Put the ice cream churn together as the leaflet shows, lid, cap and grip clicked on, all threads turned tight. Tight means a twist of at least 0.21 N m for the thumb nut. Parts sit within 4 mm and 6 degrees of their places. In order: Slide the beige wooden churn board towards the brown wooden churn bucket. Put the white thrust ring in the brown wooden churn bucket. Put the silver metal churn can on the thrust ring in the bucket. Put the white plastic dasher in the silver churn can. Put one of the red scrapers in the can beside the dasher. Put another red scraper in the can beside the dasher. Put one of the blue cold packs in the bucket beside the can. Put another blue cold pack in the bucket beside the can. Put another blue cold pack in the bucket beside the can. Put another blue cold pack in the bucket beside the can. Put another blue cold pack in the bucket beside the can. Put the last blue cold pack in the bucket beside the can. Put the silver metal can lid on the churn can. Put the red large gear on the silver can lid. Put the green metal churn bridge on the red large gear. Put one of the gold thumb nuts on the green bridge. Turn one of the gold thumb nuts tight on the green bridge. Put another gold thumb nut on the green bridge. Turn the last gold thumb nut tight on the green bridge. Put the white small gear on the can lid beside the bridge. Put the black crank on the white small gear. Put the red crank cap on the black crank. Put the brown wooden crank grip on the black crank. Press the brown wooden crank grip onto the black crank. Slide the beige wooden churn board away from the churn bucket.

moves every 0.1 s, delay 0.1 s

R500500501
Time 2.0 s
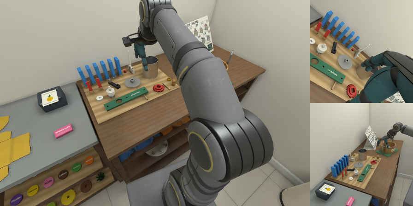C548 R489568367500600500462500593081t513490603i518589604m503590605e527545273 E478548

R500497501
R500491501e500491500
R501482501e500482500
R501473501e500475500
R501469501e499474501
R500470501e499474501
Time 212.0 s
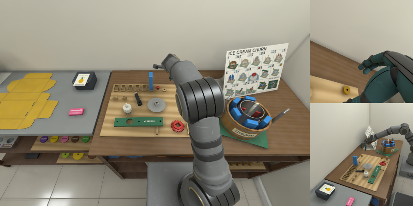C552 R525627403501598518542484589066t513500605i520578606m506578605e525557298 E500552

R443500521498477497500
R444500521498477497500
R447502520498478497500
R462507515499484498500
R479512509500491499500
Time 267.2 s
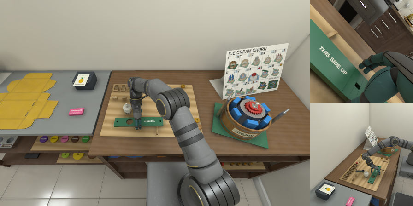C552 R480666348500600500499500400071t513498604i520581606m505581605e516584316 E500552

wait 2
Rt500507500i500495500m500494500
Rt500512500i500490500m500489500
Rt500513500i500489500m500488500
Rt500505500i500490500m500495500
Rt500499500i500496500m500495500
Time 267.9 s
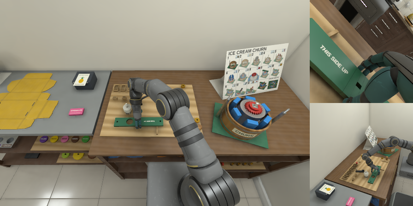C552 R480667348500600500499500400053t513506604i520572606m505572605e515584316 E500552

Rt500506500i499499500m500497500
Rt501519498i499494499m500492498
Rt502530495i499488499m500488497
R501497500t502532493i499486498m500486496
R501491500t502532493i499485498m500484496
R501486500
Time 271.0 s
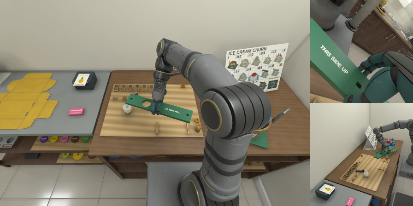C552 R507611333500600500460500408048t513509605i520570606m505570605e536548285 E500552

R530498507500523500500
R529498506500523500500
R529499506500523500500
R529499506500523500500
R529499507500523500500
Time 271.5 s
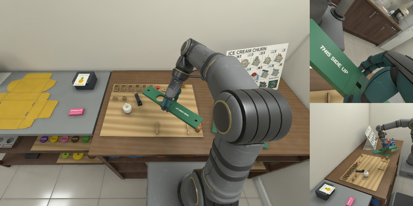C552 R519610336500600500431500427048t513509605i520570606m505570605e540547281 E500552

R529498507500523500500
R529498506500523500500
R529498506500523500500
R529498506501523500500
R529498506501523500500
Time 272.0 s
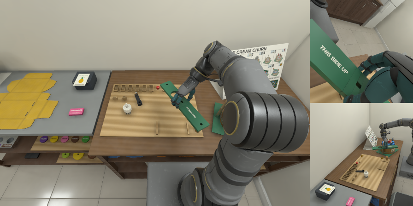C552 R531611338500600501410500456048t513509605i520570606m505570605e543546278 E500552

R529499506500523500500
R527499506500522500500
R519498505500515500500
hold
hold
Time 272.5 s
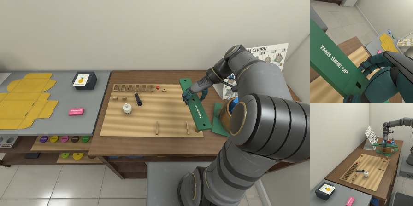C552 R543611341500600501401500487048t513509605i520570606m505570605e545545275 E500552

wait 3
R500499500
hold
hold
R509499502500508500500
R519499504500516500500
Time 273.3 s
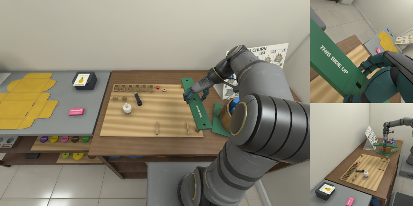C552 R543611341500600501401500488048t513509605i520570606m505570605e545545275 E500552

R527498506500522500500
R529498507500523500500
R529498507500523500500
R529499506500523500500
R529499506500523500500
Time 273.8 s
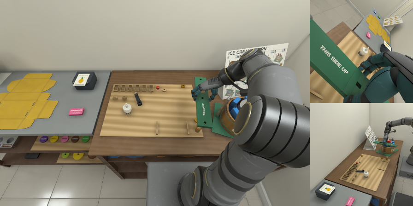C552 R553611344500600501401500517048t513509605i520570606m505570605e546545274 E500552

R528498506500523500500
R528498507500523500500
R529498506501524500500
R529499506501524500500
R529499505500523500500
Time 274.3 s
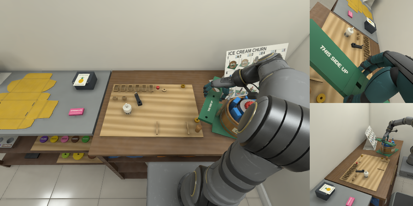C552 R564611346500600501412500547048t513509605i520570606m505570605e547545273 E500552

R529500505500523499500
R530500505500523499500
R530500504500523499500
R530500503500523500500
R531501502500523500500
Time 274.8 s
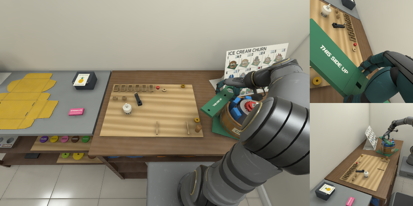C552 R579611348501600501436500577048t513509605i520570606m505570605e548545272 E500552

R532502501501523500500
R532502501501523499500
R532502501500523499500
R533502501500523499500
R533502501500523500500
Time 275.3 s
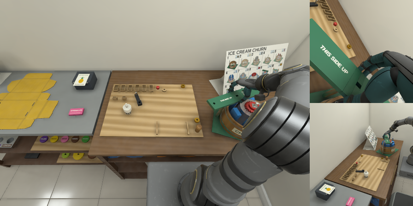C552 R592612349502600501466499594048t513509605i520570606m505570605e549545272 E500552

R533502500500523500500
R532502500500523499500
R532502500500523499500
R532502501501523499500
R533502501501523499500
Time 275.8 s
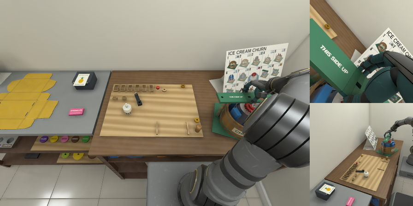C552 R606614349502600500501500600048t513509605i520570606m505570605e551546275 E500552

R531503501500523499500
R526504500500519499500
R518505500500513500500t501524496m500487498
R510503500500507500500
hold
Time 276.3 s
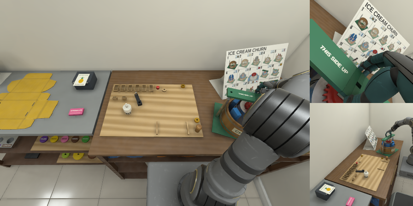C552 R619616349503600500531499595048t513509605i520570606m505570605e552547278 E500552

hold
hold
R500501500500500497500
R500502500499499495500
hold
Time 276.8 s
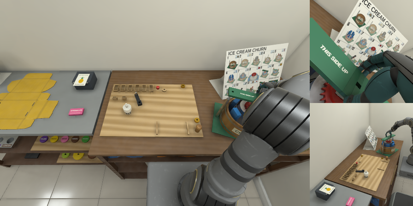C552 R620617349503600500534499594049t513509605i520570606m506570606e553547279 E500552

hold
hold
R500499500
R500501500500501500500
R500503499500501501500
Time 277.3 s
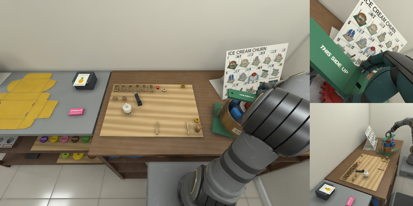C552 R620618349507600499533499595049t513509605i521570606m506570606e552547278 E500552

R500504499
R500504500
R500504501
R500504501
R500504500
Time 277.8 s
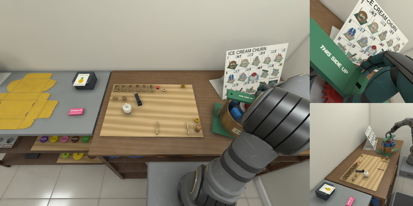C552 R620620349506600499533499594049t513509605i521570606m506570606e553547279 E500552

R500504500
R500505500
R500505500
R500505500
R500505500
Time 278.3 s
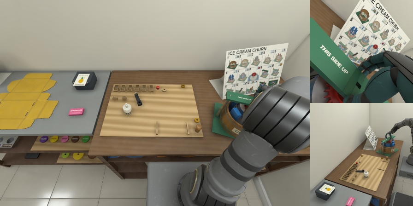C552 R620623349506600499533499594049t513509605i521570606m506570606e553547280 E500552

R500505500e499501506
R500505500e499501506
R500505500e500501505
R500504500
R500502500
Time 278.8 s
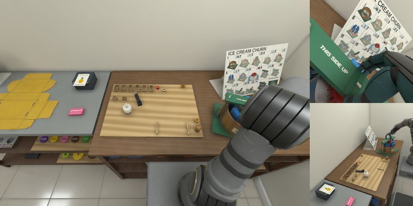C552 R620626349506600499533499594049t513509605i521570606m506570606e553548282 E500552

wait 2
R500501501t501513499i499494500m499493499
Rt501500500i500499500m500499500
Rt500499500i500501500m500501500
R500501500t500499500i500502500m500502500
Rt500499500i500503500m500502500
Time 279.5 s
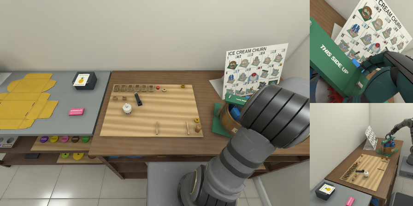C552 R620626349506600499533499594052t513506605i520571606m506571606e553548282 E500552

Rt500498500i500503500m500503500
Rt500492500i500508500m500508500
Rt500494500i500505500m500506500
hold
hold
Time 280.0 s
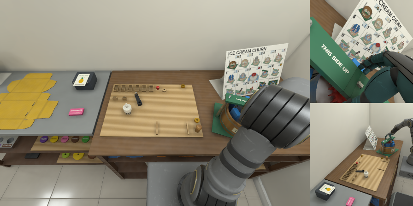C552 R620627349506600499533499594066t513500605i520578606m506578606e553548282 E500552

R500495501t500501500
R500488501
R494480501500497500500
R484475501500491500500
R474476501499484501500
R467481502499480501500
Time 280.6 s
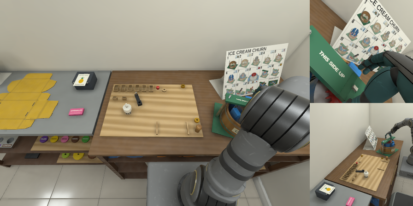C552 R619622349506600499532499595065t513501605i520578606m506578606e552547279 E500552

R464487502499478502500
R462491502499477502500
R462494502499477502500
R462495502500477502500
R462497503500478502500
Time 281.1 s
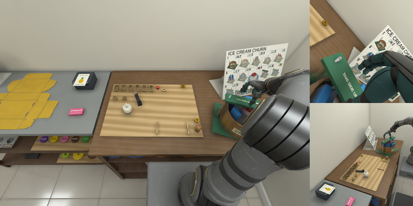C552 R603615350505600500498501600065t513501605i520578606m506578606e549545273 E500552

R463498503500477501500
R463502503499477501500
R463505502499477502500
R463514502499478502500
R463525502499478502500
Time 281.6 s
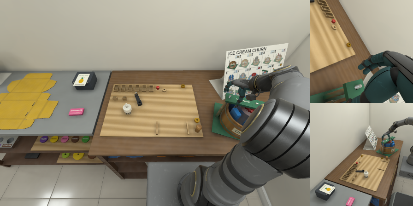C552 R586615351503600500464501593065t513501605i520578606m506578606e548545271 E500552

R465538502499479501500
R468549502499481501500
R472556502500483501500
R474560501500484501500
R475560501500485501500
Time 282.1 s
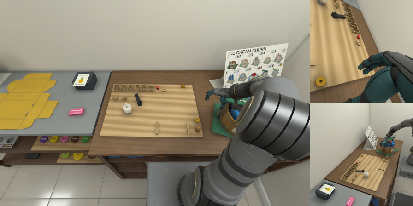C552 R573629351502600500440501580065t513501605i520578606m506578606e549546278 E500552

R475559501499485501500
R480552501500488501500
R488539501
R495524500500497500500
R499511500
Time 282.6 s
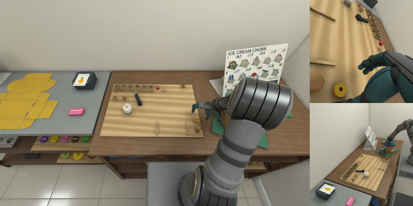C552 R562655351500600500424500564065t513501605i520578606m506578606e552553292 E500552

R500504500500500500500
hold
hold
hold
Rt500505500i500496500m500495500
Rt500511500i500491500m500490500
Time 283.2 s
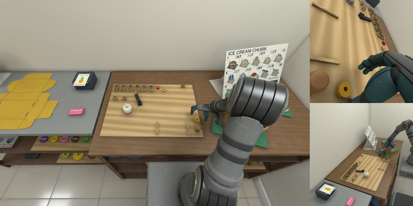C552 R561658352500600500423500564065t513501605i520578606m506578606e553554294 E500552

Rt500511500i500490500m500489500
Rt500502500i500499500m500500499
Rt500505500i499498500m500497499
Rt500501500i500498500m500496500
Rt500503500m500495500
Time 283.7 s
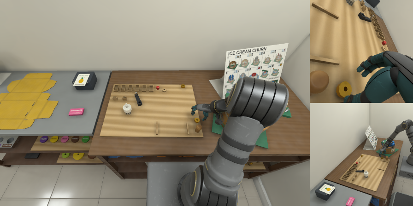C552 R561658352500600500423500564046t513511605i520570606m506569605e553554294 E500552

Rt500502500i500496500m500497500
Rt500507499i499497499m500497499
Rt500501500i500498500m500499500
R501502500i500499500
R501507500t500498500
R501513500
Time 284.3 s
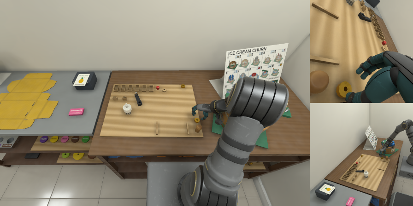C552 R561658352500600500423500564037t513515604i520565605m505564605e553554294 E500552

R501516500
R501518500
R501519500
R500516500
R500510500
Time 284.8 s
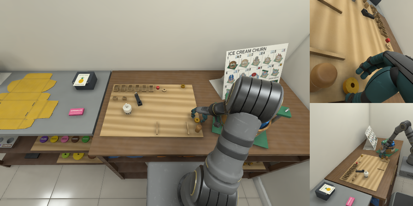C552 R562665351500600500423500564039t513514604i520565606m505565605e555557298 E500552

hold
hold
hold
Rt500503500i500497500m500497500
Rt500508500i500491500m500491500
Rt500504500i500495500m500496500
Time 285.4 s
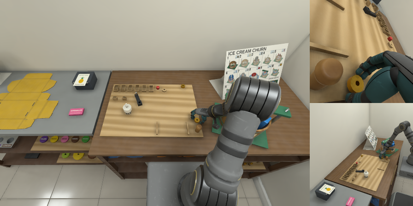C552 R562668351500600500423500564036t513515604i520563606m505563605e556558300 E500552

Rt500507499i500497499m500497499
Rt501513497i499494498m500494498
Rt502519495i499490498m499491497
R500499500i499490498
R500494500m500492497
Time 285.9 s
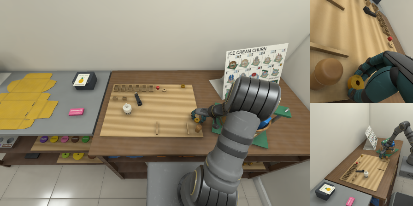C552 R562668351500600500423500564023t513522604i520558605m505558605e556558300 E500552

R501489500t501517495m500492497
R501485500
R501485500
R500489500
hold
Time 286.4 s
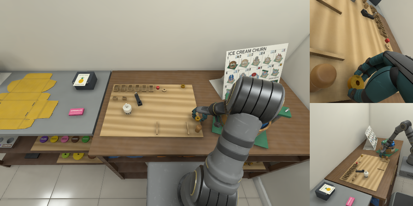C552 R562663351500600500423500564022t513522604i520557605m505557605e555556297 E500552

hold
hold
R500489501
R501476501
R500458500
R500447500
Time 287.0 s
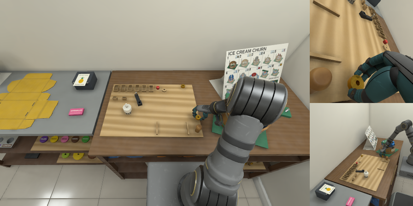C552 R562659351500600500423500564022t513522604i520557605m505557605e553554294 E500552

R500439500
R501436500
R501436500
R504437500
R514443498500503500500
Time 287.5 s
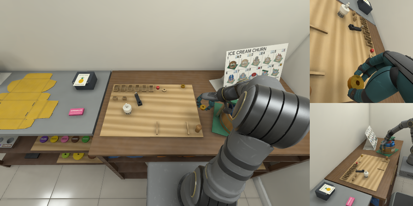C552 R562634351500600500423500564022t513522604i520557605m505557605e548547280 E500552

R528452496500507501500
R545469494500513501500
R556485493500516501500
R562496492500517501500
R563500491500517500500
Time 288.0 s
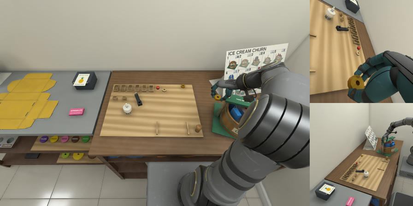C552 R575615349499600500432499573022t513522604i520557605m505557605e549545274 E500552

R563500491500518500500
R563500491500518500500
R564500491500518500500
R564500491500518500500
R564500491500518500500e523515520
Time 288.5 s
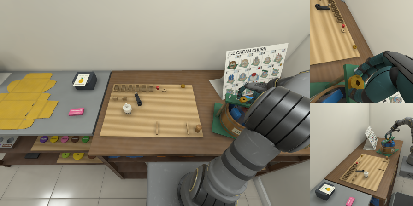C552 R602615346498600500453499588022t513522604i520557605m505557605e556548281 E500552

R563500492500518500500
R563500492501518500500
R563500491501518500500
R563500491501518500500
R561501492500517500500
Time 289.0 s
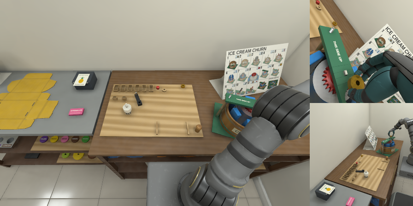C552 R630615342498600501479498598022t513522604i520557605m505557605e568556289 E500552

R549503494500514499500
R535505495500511499500
R518503498t501517495i498490497m500492498
R508501500
hold
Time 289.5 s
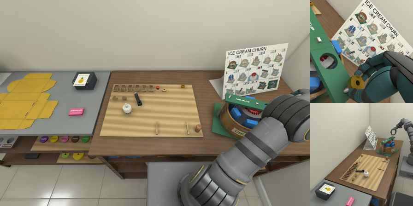C552 R650616339498600501498499600022t513522604i520557605m505557605e579565291 E500552

hold
hold
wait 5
R499501500
R498503500500500498500
R497504499501500498500
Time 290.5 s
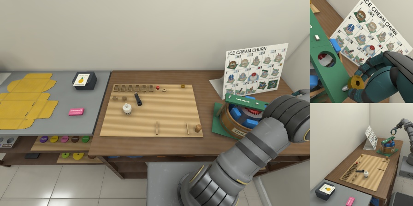C552 R650617339498600502499498600022t512522604i520557605m505557605e579565291 E500552

R497505499501500498500
R499505499
R499505500500500499500
R500505501
R500506501
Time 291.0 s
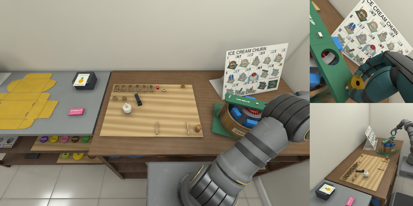C552 R650619338501600503499497600022t512522604i520557605m505557605e578564291 E500552

R500506501
R500506500
R499505500
hold
hold
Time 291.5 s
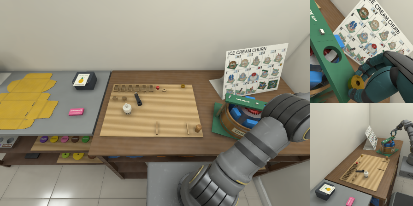C552 R650621338501600503499497600022t512522604i520557605m505557605e578564291 E500552

hold
Rt500509498i500495499m500496499
Rt501500500i500499500m500499500
Rt500499500i500501500m500501500
Rt500499500i500502500m500502500
Rt500498500i500502500m500502500
Rt500498500i500503500m500503500
R500500501t500497500m500503500
hold
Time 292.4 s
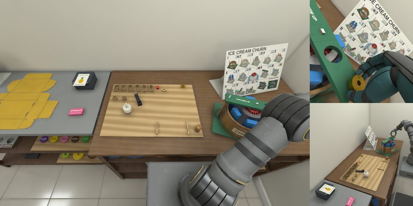C552 R650622338501600503499498600029t512519604i520561605m505561605e578564291 E500552

Rt500498500i500501500
hold
R500500501499500500500
R501501501498500501500
R495501496497500501500m501500500
R484500486
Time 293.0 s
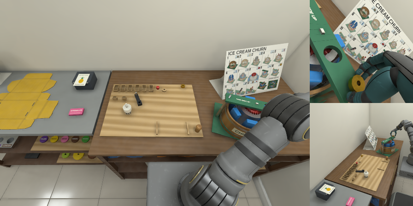C552 R650622339501600501499499600033t512517604i520562605m505562605e578564291 E500552

R491499482
R519499486
R536500503m500493498
R533501525m498488497
R505501533m499492498
